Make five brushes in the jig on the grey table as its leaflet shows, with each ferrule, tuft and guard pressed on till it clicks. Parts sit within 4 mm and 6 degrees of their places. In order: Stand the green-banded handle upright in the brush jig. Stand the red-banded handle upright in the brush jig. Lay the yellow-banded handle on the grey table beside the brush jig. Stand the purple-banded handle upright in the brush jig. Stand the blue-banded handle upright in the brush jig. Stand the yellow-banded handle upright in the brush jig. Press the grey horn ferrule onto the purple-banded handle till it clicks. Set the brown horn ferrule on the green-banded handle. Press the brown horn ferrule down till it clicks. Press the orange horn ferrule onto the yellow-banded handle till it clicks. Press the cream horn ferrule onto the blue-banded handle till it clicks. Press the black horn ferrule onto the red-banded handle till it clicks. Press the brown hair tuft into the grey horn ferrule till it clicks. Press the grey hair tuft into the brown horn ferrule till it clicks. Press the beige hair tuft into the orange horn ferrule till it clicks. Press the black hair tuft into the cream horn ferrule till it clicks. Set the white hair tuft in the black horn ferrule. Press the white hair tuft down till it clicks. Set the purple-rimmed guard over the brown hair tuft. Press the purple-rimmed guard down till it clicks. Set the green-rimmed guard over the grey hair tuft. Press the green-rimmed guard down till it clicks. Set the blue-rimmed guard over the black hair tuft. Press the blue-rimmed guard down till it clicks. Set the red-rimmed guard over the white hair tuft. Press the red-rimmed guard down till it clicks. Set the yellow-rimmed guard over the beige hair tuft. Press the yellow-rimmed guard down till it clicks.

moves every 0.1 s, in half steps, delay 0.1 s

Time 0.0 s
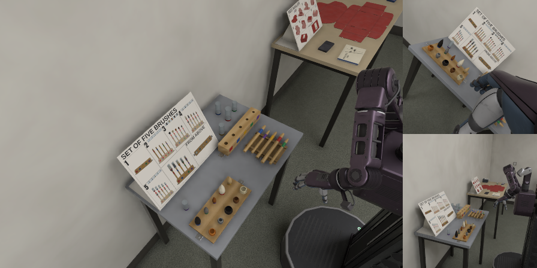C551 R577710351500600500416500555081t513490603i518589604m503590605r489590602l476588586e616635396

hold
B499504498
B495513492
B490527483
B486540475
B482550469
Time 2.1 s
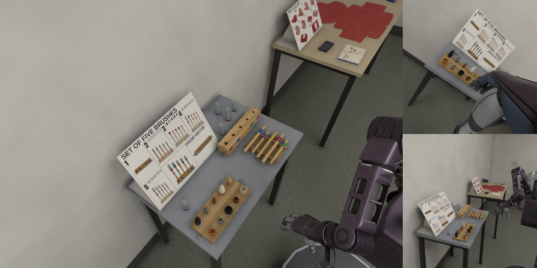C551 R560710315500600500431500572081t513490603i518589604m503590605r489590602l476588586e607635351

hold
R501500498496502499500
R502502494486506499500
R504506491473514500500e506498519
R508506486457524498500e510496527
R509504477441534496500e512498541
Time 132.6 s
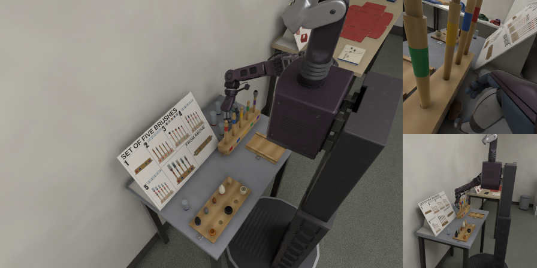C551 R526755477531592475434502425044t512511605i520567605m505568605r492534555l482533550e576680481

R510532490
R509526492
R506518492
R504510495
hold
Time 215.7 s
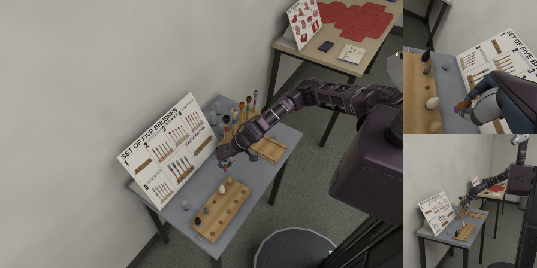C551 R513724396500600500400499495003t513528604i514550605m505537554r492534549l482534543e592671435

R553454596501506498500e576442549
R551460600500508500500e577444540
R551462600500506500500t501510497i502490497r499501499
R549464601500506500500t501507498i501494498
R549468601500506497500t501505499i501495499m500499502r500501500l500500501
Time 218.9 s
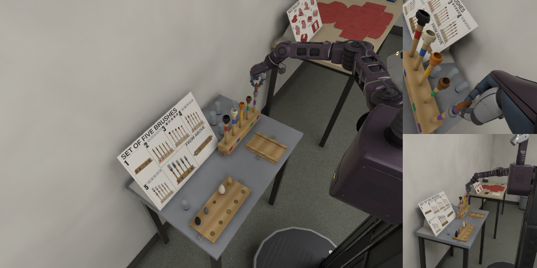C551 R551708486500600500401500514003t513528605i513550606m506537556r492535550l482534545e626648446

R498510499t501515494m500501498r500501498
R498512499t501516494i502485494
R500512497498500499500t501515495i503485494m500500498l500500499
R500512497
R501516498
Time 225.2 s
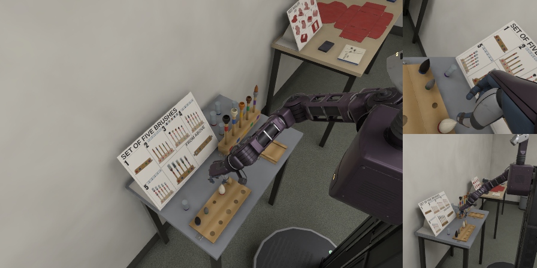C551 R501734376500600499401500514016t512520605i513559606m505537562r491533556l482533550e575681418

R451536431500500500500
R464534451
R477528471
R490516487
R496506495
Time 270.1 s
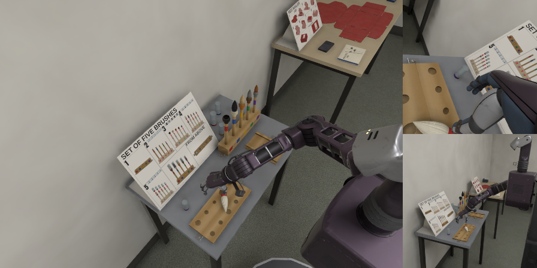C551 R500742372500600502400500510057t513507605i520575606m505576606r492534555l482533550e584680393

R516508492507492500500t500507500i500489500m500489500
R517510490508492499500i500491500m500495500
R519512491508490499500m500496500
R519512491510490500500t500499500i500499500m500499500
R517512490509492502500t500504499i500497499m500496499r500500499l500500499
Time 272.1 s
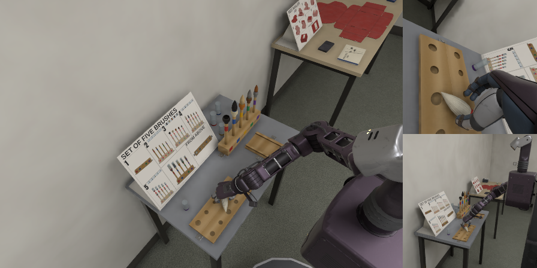C551 R508756370498599517400500492034t512516605i520562605m505563605r492534556l482533551e589687390

hold
hold
Rt500507499i500496500m500495500
hold
Rt500506500i500496500
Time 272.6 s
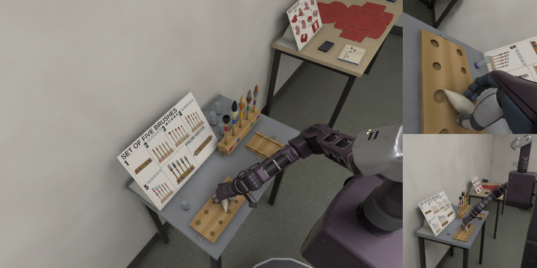C551 R508758371498599517400499492027t513520604i520560605m505559605r492534556l482533551e589687390

Rt500504500i500496500m500495500
Rt500498500i500496500m500498500
Ri500496500m501500500
Rt500502500i501500500m500499500
Rt501509499i500499500m500497499r500500499l500500499
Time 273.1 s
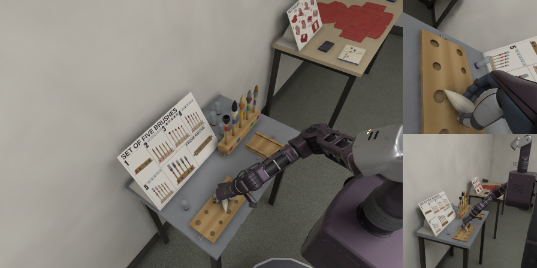C551 R508758371498599517400499492025t512520604i520556605m505557605r492534556l482533551e589687390

Rt501514497i499498499m500494498r500500497l501500498
Rt501514496i499494498m500494498
Rl501500498
R500488497i499492498m500492498r500500498l501500498
R500474500499502502500r500500498e503484512
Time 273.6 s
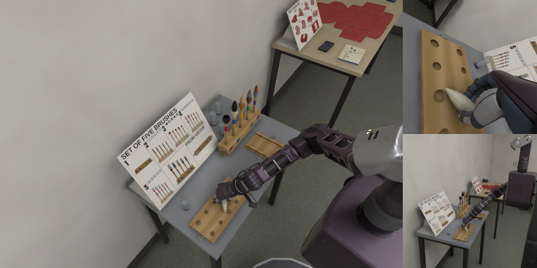C551 R508758371498599517400499492021t513523604i520556605m505557605r492534553l483533548e589687390

R502464507496510509500r500500498l500500498
R502464514491516518500
R506464519489522524500t501513497i499494499m499494498r500500498l500500498
R505462526489524529500
R506462529487526530500
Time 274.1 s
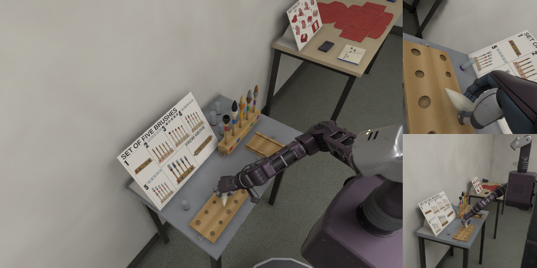C551 R509748374485598511402484507021t513523604i520556605m505556606r492534550l482533545e598687391

R506464532487526530500r500501498l500501498
R507466530487526530500
R506466529487526530500
R506466532487526530500
R506466532489526529500t500513496m500494497r499501499l500501499
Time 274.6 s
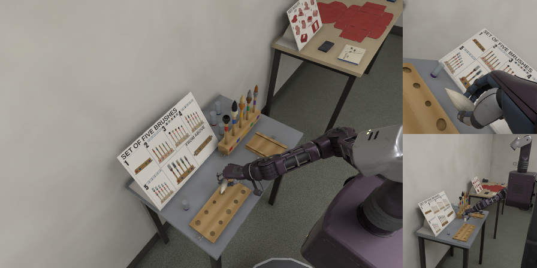C551 R510739382461592506413461531021t513523604i519556605m505556606r492534548l482534543e611692386

R506468532489526529500
R503466532487526530500
R503468532489526532500e526526465
R505468531489526532500
R506468532487528530500
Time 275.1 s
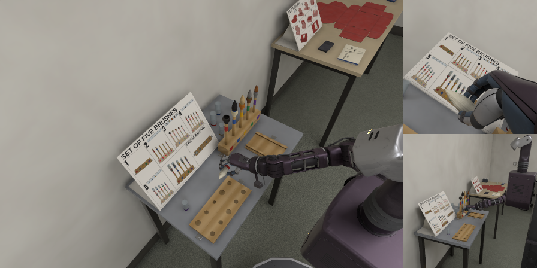C551 R511730391440580508435446554021t512523604i519556605m505556605r491535547l482535543e619698378

R505470534487528530500
R503470532489526529500
R503470532489526529500
R503468532489526529500
R503470532487526530500
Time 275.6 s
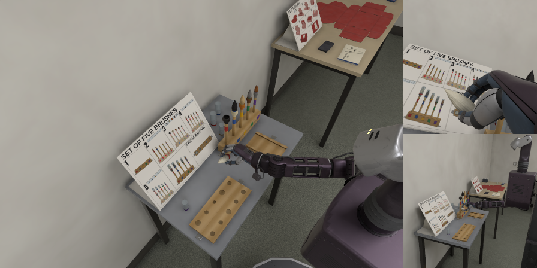C551 R512723399426565514461441570021t512523604i519556605m505556605r491535547l482535543e620705369

R503470532487526530500
R503472532487528530500
R503472532487528530500e468532449
R503470532489526529500
R502470534489526529500
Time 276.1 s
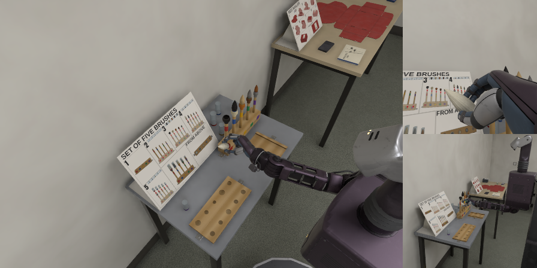C551 R513714409415545527497444583021t512523604i519556605m505556605r491535547l482535543e613714354

R502470534487526530500
R501472533487526530500
R502472534487528530500e445512470
R502472534489528529500e456504492
R502470534489526529500e463498510
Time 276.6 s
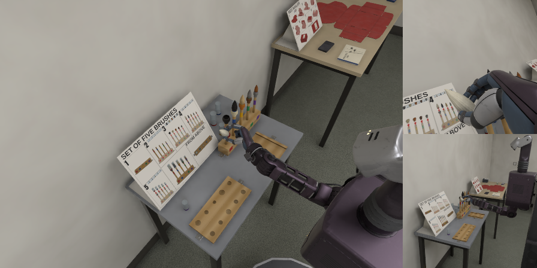C551 R513706419414526543530457585021t512523604i519556605m505556605r491535547l482535543e601718346

R501472536487526530500e467494521
R499474534487526530500e468492526
R499474534489526529500e464490525
R501476536489526529500e453492513
R501478538487526530500e445492504
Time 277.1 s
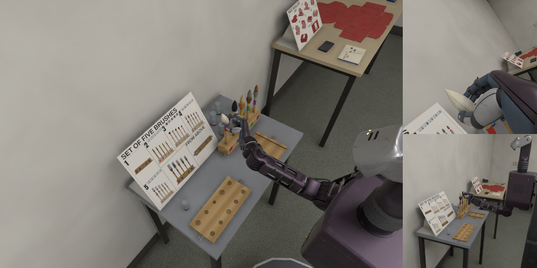C551 R514700428420512558554475580021t512523604i519556605m505556605r491535547l482535543e594717350

R500482537489526529500
R501494533489522524500
R499504524490520520500
R501510516494514515500
R499510504497508510500
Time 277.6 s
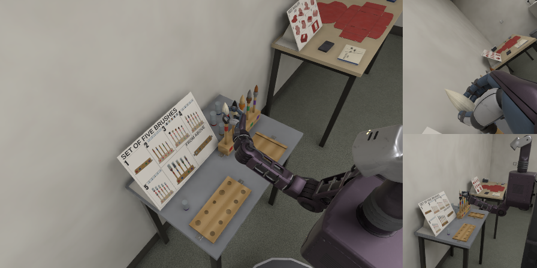C551 R515698437432501573573498568021t512523604i519556605m505556605r491535547l482535543e580714351

R501508498499504504500
R500502497499502502500
hold
hold
R501502496502500501500
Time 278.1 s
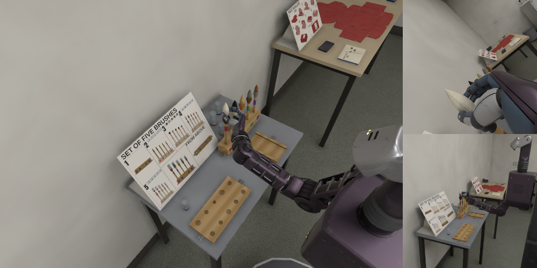C551 R515699437433500574574500567021t512523604i519556605m505556605r491535547l482535543e579714350

R505506494
R504512495500500503500
R501514496
R496514499500500500500
R494510501
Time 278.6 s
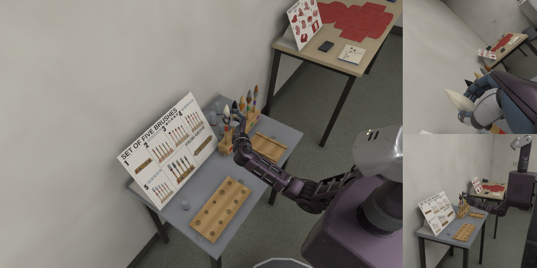C551 R515702437433499574574501567021t512523604i519556605m505556605r491535547l482535543e580715350

hold
R498502499
R500500497
hold
hold
Rt500506499i500497499m500497499
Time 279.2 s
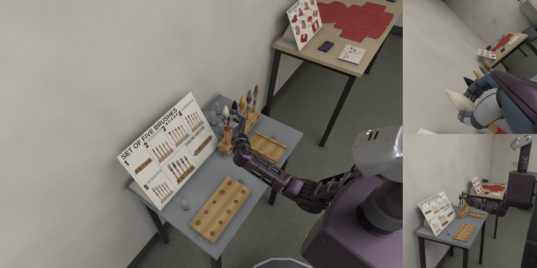C551 R515703437433499574574501567021t512523604i519556605m505556605r491535547l482535543e579714350

Rt499500500i500499500m500499500
Rt500498500i500502500m500502500
Rt500496500i500505500m500504500
Rt501495500i500507500m500506500r500500501l500500501
Rr501498503l500499504
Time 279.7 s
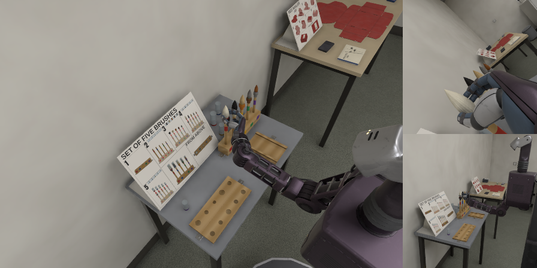C551 R515703437433499574574501567029t512519604i520560605m505560605r491535547l482535543e579714350

Ri500503500r500499505
Rr500499503l501498504
R502498494r500500502
R510498487r500500502l501499503
R515500479l500500501
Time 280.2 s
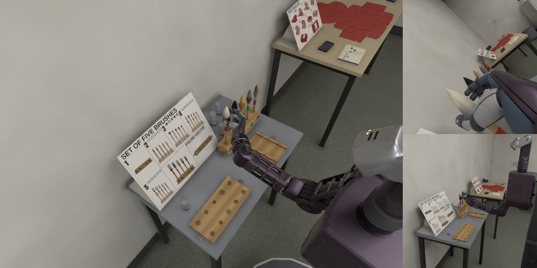C551 R516703436433499574574501567035t512516605i520563605m505563605r492534552l482533548e580715349

R517500478r500500502l500500502
R513500482r500500502
R507498490
hold
Rr500500501
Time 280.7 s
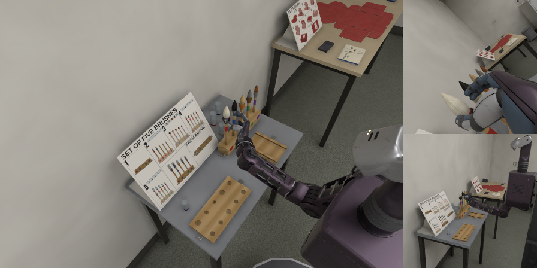C551 R519703433433499574574501567035t513516605i520563605m505563605r492534555l482532550e583716346

hold
hold
Rt500498501i500503501m500497499
Rt500490501i498511501m499486491
Rt500481500i495520500m499475474
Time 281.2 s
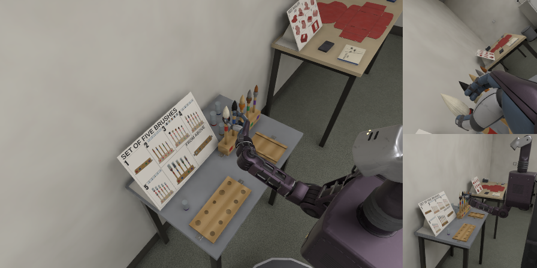C551 R519703433433499574574501567036t512515605i520565606m505562605r492534556l482532550e583716346

Rt500477498i495522498m500478465
Rt500482498i495516497m501488468
hold
Rm501499492
hold
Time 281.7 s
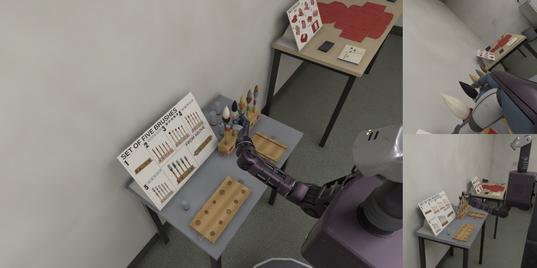C551 R519703433433499574574501567060t512490603i513589604m505537565r492534556l482532550e583716346

Rm500500498
hold
R500500497t500507501i499496501
R501500496501498496500t500516501i499488501
R502498494502494491500i500489501
R506494495502486484500t500512500i500487500
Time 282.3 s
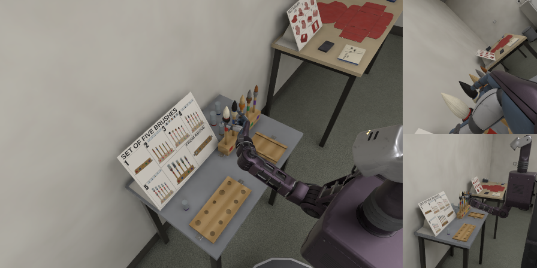C551 R519703433432500573573498568043t512502605i512579605m505537562r492534556l482532550e584717346

R508492496504482478500t500512500i500488500
R511488496505478474500t500509500i500487500e557500527
R510484497505474469500t500507500i500489500
R508482499505472466500i500495500
R507482500507472468500i500496500
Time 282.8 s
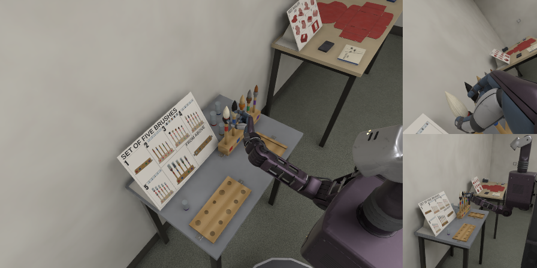C551 R521701432422513561558482579024t512514604i513564605m505537562r492534556l482532550e594717351

R504480501507472468500t500503500i500498500
R504480501504472468500t500501500i500497500
R503478502504472468500t501507499i501493499m500500499r500500499l500501499
R503480502505472466500t500502500i500498500m500500501r500501500l501500500
R502480504507472468500t500501500i500501500m500500501r500500501e557436574
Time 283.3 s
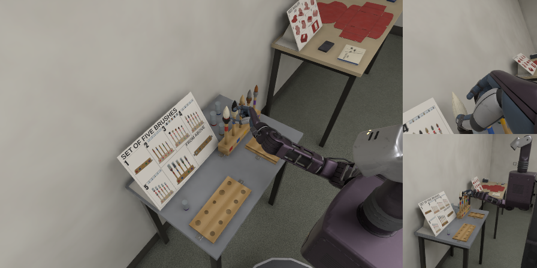C551 R522696432416536540527465589016t513519604i513557605m505537562r492534555l482533549e612707369

R499480504507472468500m500500501r500500501l500500501
R498480506505472466500
R498480503504472468500i500501500
R498478503504472468500
R495480504505472466500
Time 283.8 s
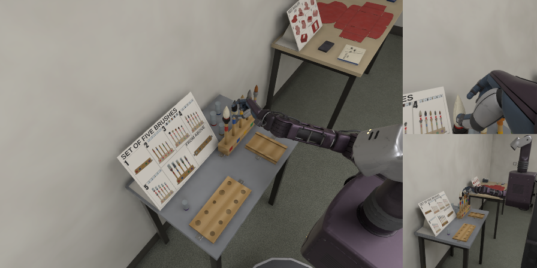C551 R522693433421556524498457590019t513518604i513561605m505537563r492534556l482533550e621693382

R494480505507472468500
R494482505505472469500
R494480505504472468500
R491480506505472466500
R491482506505472466500
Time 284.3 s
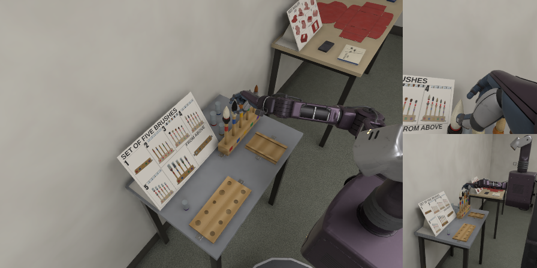C551 R521688434437577509462459583019t513518604i513561605m505537563r492534556l482533550e623672395

R489482504504472468500
R488482503504472468500
R485484504507472468500
R485486504507472468500
R485488504505472466500
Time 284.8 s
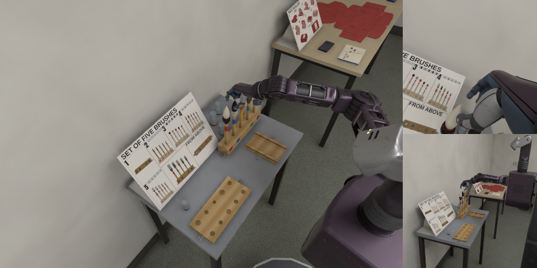C551 R518685436460592501433470568019t513518604i513561605m505537563r492534556l482533550e616661401

R484488505505472466500
R480490503505472466500
R480494503507472468500
R480498503505472469500
R486502502505476474500
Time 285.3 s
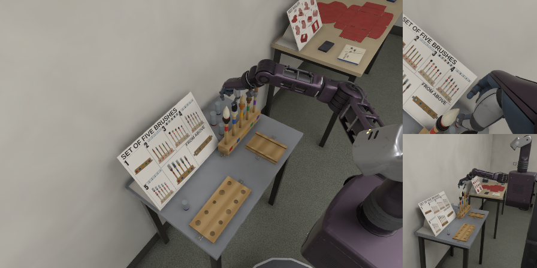C551 R515684438487599498413490549019t513518604i513561605m505537563r492534556l482533550e602655404

R490504500504482478500
R496504499505488484500
R497502498503492490500
hold
R500498497501498498500
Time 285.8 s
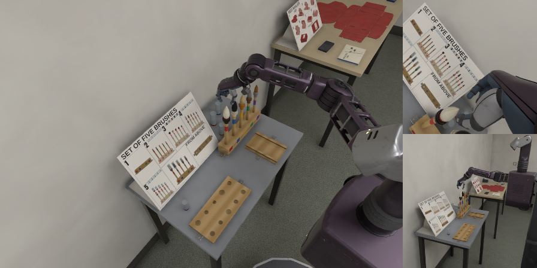C551 R514685438500600500408500539019t513518604i513561605m505537563r492534556l482533550e596653404

hold
hold
R498516496
R498536496
R501552496500500503500
R501554496
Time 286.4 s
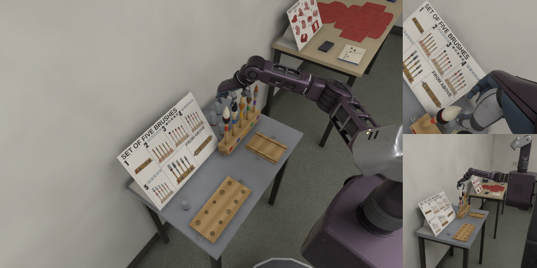C551 R514688438500600500408500539019t513518604i513561605m505537563r492534556l482533550e596655404

R501544496
R500532497
R500516497
hold
hold
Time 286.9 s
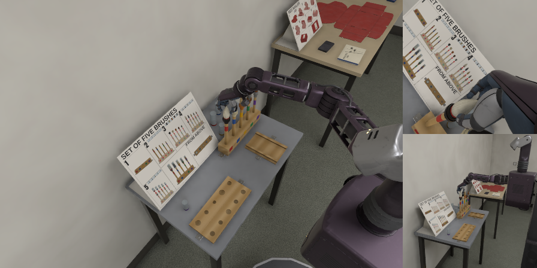C551 R514698438499600500408499539019t513518604i513561605m505537563r492534556l482533550e597660403

Rt500505500i500496500
hold
Rt500505500i500496500
Rt500504500i500496500
Rt500504500i500496500
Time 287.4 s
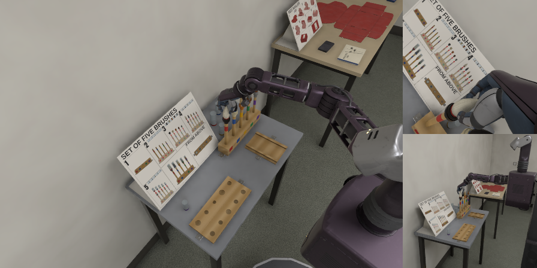C551 R514698438499600500408499539013t513522604i513558605m505537563r492534556l482533550e597660403

Rt500504500i500496500
Rt500501499i500498499
Rt501506498i501494498m500500498r500500498l500500499
Rt501511497i502489497m500500497l501500498
Rt501512497i502489497r500500497
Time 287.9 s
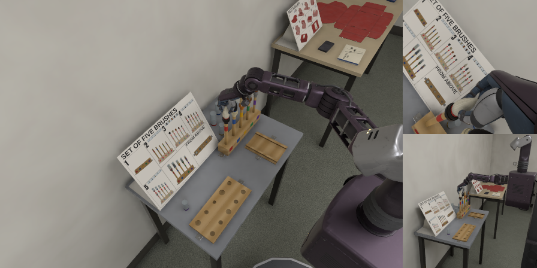C551 R514698438499600500408499539009t513524604i513555605m505537562r492534555l482533550e597660403

Ri501489497m500500497l501500498
Rt501512497i501488497m500500497r500500498l501500498
Rr500500498
Rm500500497r500500498l500500498
hold
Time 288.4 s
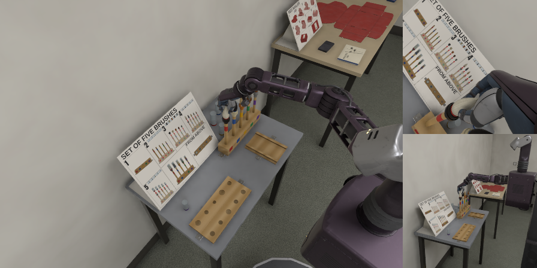C551 R514698438499600500408499539008t513525604i513554605m505537557r492534552l483533547e597660403

R500500497t501515495i502485495m500500497r500500498l500500498
R500510497498500499500t502525490i504476489r500500498
R500520497497500498500t503530486i505471485r500500498l500501498e494500501
R500530497t504531485i506470485m500501498r500501498
R500536500
R502536501l500501499
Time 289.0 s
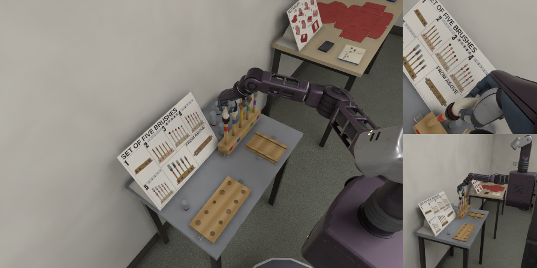C551 R514699438499600499408499539007t512526604i513553605m505537553r492534549l482534544e596659403

R502532501r499501499
R502518501
R502504501
R499494502
R498486499
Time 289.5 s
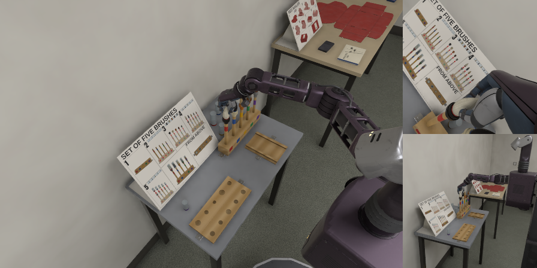C551 R514699438500600499408500539007t512526604i513553605m505538553r491535548l482535543e596659403

R498486496
R501488496r500501499
hold
hold
hold
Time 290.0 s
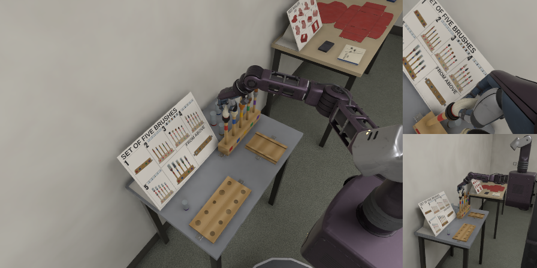C551 R514697438500600499408500539007t513526604i513553605m505538553r491536547l482535543e596658403

R500502497
R500506497t502524490i504477490
R500506497t500509498i501492498
R500504497t500499500i500501500
Rt500497500i498503500
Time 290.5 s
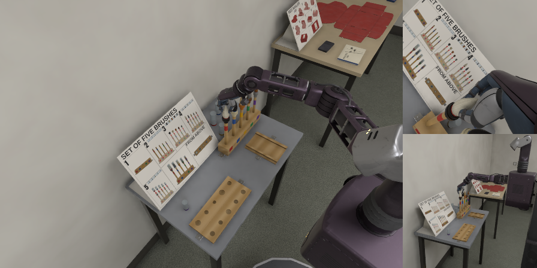C551 R514698438500600499408500539009t512525604i514554605m505538553r491536547l482535543e596659403

R501498496t501495500i500505500
R501486496t501492500i500508500m500499504r500500503l500500501
R500472497t500494500i500506500m500500505r500499503l500498505
R500456497i500503500m500500505r500498506l500499504
R500444497t500499500m500500505r500499504l500499502
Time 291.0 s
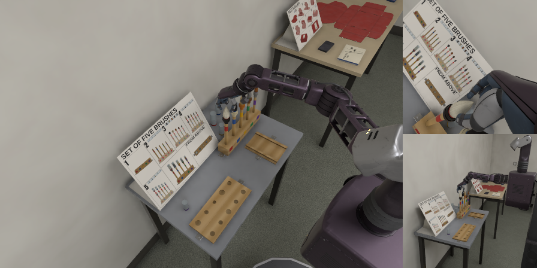C551 R514695438500600499408500539020t513517604i513562605m505537556r491535550l482534546e596658403

R501438498m500500504r500500503l500500501
R500442497m500499504r500500502l500500501
R500452497r500499502
R500466497r500500502l501500501
R500482497r500500501l501500501
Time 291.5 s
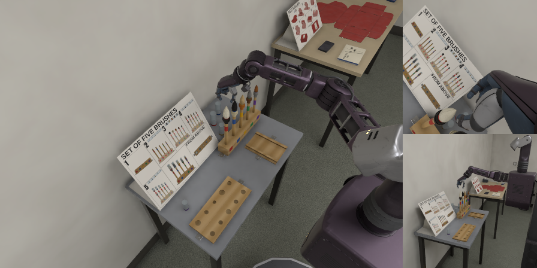C551 R514681438500600499408500539020t513517604i513562605m506536562r491534555l481533548e595652404

Rr500500501l501500501
Rl500500501
Rl500500501
hold
B500498502
